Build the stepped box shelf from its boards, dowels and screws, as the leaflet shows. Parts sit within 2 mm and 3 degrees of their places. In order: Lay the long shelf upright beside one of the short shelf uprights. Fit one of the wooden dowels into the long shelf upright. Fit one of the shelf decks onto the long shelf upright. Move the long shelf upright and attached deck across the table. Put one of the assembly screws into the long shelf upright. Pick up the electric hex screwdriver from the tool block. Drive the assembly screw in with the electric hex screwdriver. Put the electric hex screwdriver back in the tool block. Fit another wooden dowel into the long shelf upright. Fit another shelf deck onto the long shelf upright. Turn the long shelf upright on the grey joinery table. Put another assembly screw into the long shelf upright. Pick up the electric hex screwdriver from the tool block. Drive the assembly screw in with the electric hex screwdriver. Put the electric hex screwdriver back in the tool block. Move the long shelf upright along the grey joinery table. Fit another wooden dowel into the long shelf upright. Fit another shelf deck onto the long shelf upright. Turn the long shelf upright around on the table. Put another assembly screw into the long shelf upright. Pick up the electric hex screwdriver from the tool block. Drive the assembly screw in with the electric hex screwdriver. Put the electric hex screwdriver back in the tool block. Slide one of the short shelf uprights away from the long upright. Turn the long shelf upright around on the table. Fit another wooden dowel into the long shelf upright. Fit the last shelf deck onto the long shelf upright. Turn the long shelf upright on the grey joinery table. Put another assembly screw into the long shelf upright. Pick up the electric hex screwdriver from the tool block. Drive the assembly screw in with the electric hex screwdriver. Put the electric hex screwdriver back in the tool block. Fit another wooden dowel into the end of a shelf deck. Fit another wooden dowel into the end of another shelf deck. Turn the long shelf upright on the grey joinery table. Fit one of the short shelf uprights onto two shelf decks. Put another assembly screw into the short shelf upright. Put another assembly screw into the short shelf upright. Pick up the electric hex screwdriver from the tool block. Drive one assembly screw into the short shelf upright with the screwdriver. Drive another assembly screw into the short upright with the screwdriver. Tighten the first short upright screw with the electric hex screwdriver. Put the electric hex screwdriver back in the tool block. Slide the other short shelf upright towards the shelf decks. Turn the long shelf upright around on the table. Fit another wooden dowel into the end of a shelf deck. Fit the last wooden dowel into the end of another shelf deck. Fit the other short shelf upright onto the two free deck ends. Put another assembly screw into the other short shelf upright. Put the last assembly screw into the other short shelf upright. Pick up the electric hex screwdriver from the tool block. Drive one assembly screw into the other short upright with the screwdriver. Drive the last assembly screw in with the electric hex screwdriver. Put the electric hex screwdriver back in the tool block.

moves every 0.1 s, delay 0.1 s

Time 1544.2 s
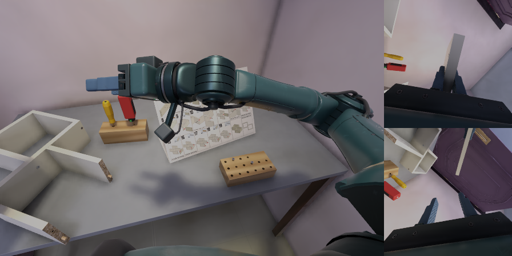C541 R456540328404518523470442424050e578557327 L382567292486459590485411457018e373543189 E478542

R502481494 L548476524511502497500e495527540
L548476525511502497500e498529546
R500500500500500501500 L548477525511502497500
L548477525511501498500
L548479525511501498500
